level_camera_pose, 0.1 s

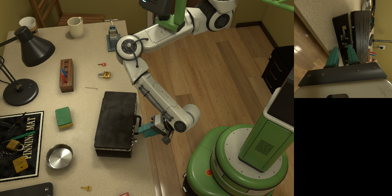R -10 1004 587, -77 64 6, -64 -77 3, 29. Camera 1876, 0 79 61, 100 0 0
R497751397423564506436423503029

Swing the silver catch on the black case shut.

R498757393424564505436423503000
